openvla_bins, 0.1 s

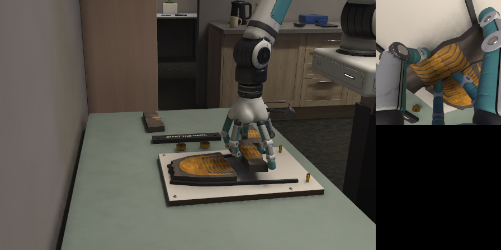R 150 67 1042, 0 94 34, -97 7 -21, 47, tips 0 -34 147, 90 -29 145, 17 24 146, -19 25 146, -89 -29 145. Base. Camera 1332, 1 -94 -34

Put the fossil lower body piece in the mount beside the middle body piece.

128 128 128 128 128 128 52 128 128 128 128 128 128 128 128 128 128 128 128 128 128 128 128 128 128
